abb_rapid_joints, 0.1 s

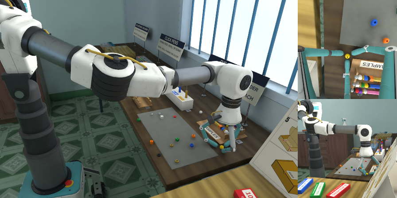R joints 67 32 -67 54 67 -85 -59, 715 -367 -22, 0 0 -100, 22 98 0, 27, tips 0 -19 167, 18 10 167, -17 10 167. Torso joints 346. Base. Camera 332 -883 506, 19 87 -46, 98 -22 0
MoveAbsJ [67.0,32.2,-66.5,54.1,66.9,-84.7,-59.1], vmax, fine, tool0;
g_MoveTo 26.8;
Set_thumb [0.0,-19.4,167.3];
Set_index [17.7,10.2,167.2];
Set_middle [-17.1,9.7,167.3];
Set_torso [346.5];
Set_base [0.0,0.0,0.0];

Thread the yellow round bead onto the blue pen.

MoveAbsJ [66.8,32.2,-66.6,54.0,66.9,-84.4,-59.1], vmax, fine, tool0;
g_MoveTo 18.8;
Set_thumb [0.0,-14.5,167.3];
Set_index [13.7,8.2,167.2];
Set_middle [-13.2,7.8,167.3];
Set_base [0.1,0.0,0.0];
